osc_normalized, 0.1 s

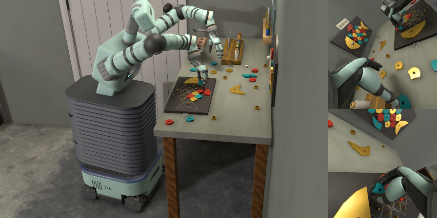R 555 -33 46, 0 0 -100, 77 -64 0, 27, tips 12 19 104, 18 58 105, 3 60 105. L 540 244 83, 0 0 -100, -76 65 0, 81, tips 13 10 103, 18 -89 104, 3 -90 105. Base. Camera 1097 -1693 897, -36 79 -50, 92 38 -6

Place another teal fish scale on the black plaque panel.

[0.003, -0.001, -0.015, -0.001, 0.001, 0.021, 0.70, 0.000, 0.000, 0.000, 0.000, 0.000, 0.000, 0.000, 0.000, 0.000, 0.000, 0.000, 0.000, 0.000, 0.000, 0.000, -1.00, 0.000, 0.000, 0.000, 0.000, 0.000, 0.000, 0.000, 0.000, 0.000, 0.000, 0.000, 0.000]
